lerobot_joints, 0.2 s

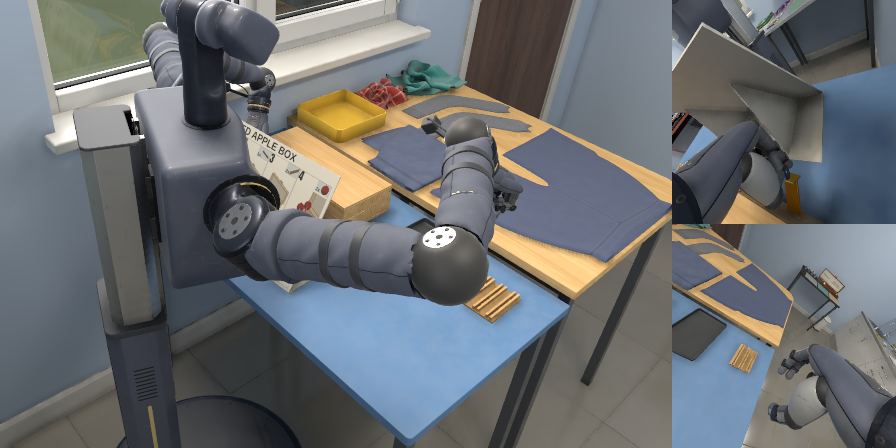R joints 129 56 -113 118 -94 64 -130, 508 -196 370, 0 0 -100, 97 24 0, 44, tips 15 18 125, 24 76 125, 6 76 125, -10 40 66, -21 39 60. L joints 51 93 -81 86 123 -86 -137, 270 530 94, 0 -1 -100, 52 86 -1, 0, tips 21 -44 80, 17 -47 124, 6 -43 74, -10 -41 66, -22 -39 60. Torso joints 699. Base. Camera -154 -977 1061, 34 72 -60, 92 -38 7
{"right_j1.pos": 129.3, "right_j2.pos": 56.0, "right_j3.pos": -113.0, "right_j4.pos": 118.1, "right_j5.pos": -93.8, "right_j6.pos": 63.7, "right_j7.pos": -129.9, "right_grip.pos": 45, "right_thumb_x.pos": 15.0, "right_thumb_y.pos": 17.5, "right_thumb_z.pos": 124.6, "right_index_x.pos": 23.9, "right_index_y.pos": 75.8, "right_index_z.pos": 125.4, "right_middle_x.pos": 6.5, "right_middle_y.pos": 76.3, "right_middle_z.pos": 125.1, "right_ring_x.pos": -9.7, "right_ring_y.pos": 40.2, "right_ring_z.pos": 66.2, "right_little_x.pos": -21.4, "right_little_y.pos": 38.7, "right_little_z.pos": 59.9, "left_j1.pos": 51.0, "left_j2.pos": 93.3, "left_j3.pos": -81.0, "left_j4.pos": 86.3, "left_j5.pos": 122.7, "left_j6.pos": -86.4, "left_j7.pos": -137.5, "left_grip.pos": 0, "left_thumb_x.pos": 21.3, "left_thumb_y.pos": -44.0, "left_thumb_z.pos": 80.2, "left_index_x.pos": 17.3, "left_index_y.pos": -46.9, "left_index_z.pos": 124.2, "left_middle_x.pos": 6.2, "left_middle_y.pos": -43.2, "left_middle_z.pos": 74.4, "left_ring_x.pos": -10.4, "left_ring_y.pos": -40.6, "left_ring_z.pos": 65.8, "left_little_x.pos": -21.8, "left_little_y.pos": -38.9, "left_little_z.pos": 59.9, "t1.pos": 698.6, "forward.pos": 0.0, "left.pos": 0.0, "turn_left.pos": 0.0}

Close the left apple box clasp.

{"right_j1.pos": 129.3, "right_j2.pos": 56.0, "right_j3.pos": -113.0, "right_j4.pos": 118.1, "right_j5.pos": -93.8, "right_j6.pos": 63.7, "right_j7.pos": -129.9, "right_grip.pos": 45, "right_thumb_x.pos": 15.1, "right_thumb_y.pos": 17.1, "right_thumb_z.pos": 124.8, "right_index_x.pos": 23.9, "right_index_y.pos": 76.3, "right_index_z.pos": 124.6, "right_middle_x.pos": 6.4, "right_middle_y.pos": 76.3, "right_middle_z.pos": 124.9, "right_ring_x.pos": -9.7, "right_ring_y.pos": 40.2, "right_ring_z.pos": 66.4, "right_little_x.pos": -21.4, "right_little_y.pos": 39.1, "right_little_z.pos": 59.3, "left_j1.pos": 49.3, "left_j2.pos": 91.4, "left_j3.pos": -82.3, "left_j4.pos": 84.6, "left_j5.pos": 122.0, "left_j6.pos": -83.9, "left_j7.pos": -139.7, "left_grip.pos": 0, "left_thumb_x.pos": 20.8, "left_thumb_y.pos": -44.1, "left_thumb_z.pos": 80.7, "left_index_x.pos": 17.3, "left_index_y.pos": -48.0, "left_index_z.pos": 124.3, "left_middle_x.pos": 6.2, "left_middle_y.pos": -43.2, "left_middle_z.pos": 74.3, "left_ring_x.pos": -10.4, "left_ring_y.pos": -40.7, "left_ring_z.pos": 65.6, "left_little_x.pos": -21.7, "left_little_y.pos": -38.9, "left_little_z.pos": 59.9, "t1.pos": 698.6, "forward.pos": 0.0, "left.pos": 0.0, "turn_left.pos": 0.0}
